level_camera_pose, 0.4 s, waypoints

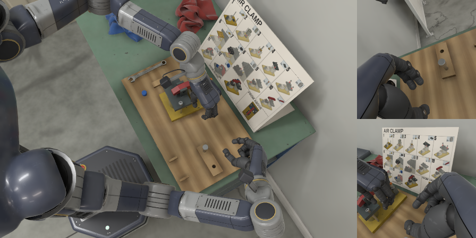R 134 791 229, -56 64 52, 68 0 73, 11, tips 16 29 124, 15 66 125, 6 44 74, -10 40 66, -21 39 60. L 55 881 384, -10 100 -2, -70 -5 71, 32, tips 15 -23 124, 24 -70 126, 7 -71 125, -10 -40 66, -21 -39 59. Base. Camera 1049, -2 93 37, 100 2 0
R533698307444564552568500573011t500500500i500500500m500500500r500500500l500500500 L514720346490600498430495571032t500500500i500500500m500500500r500500500l500500500 B500500500

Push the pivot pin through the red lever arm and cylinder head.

R534698307444564552568500573011i499500500l500500499 L517729319506599511412500548032t500499500
